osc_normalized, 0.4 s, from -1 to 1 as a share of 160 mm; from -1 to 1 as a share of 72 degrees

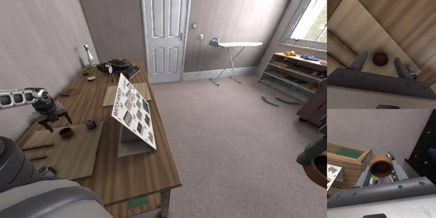R 343 -165 1100, 0 0 -100, -34 -94 0, 57. L 218 745 856, 4 17 -99, 97 -25 -1, 75. Base. Head 30 38. Camera 115 43 1313, 68 40 -62, 50 -87 0

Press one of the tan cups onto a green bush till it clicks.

[0.000, 0.000, 0.000, 0.000, 0.000, 0.000, 0.15, -0.009, -0.063, -0.071, 0.002, -0.003, -0.004, -0.37, 0.000, 0.000, 0.000, 0.000, 0.000]
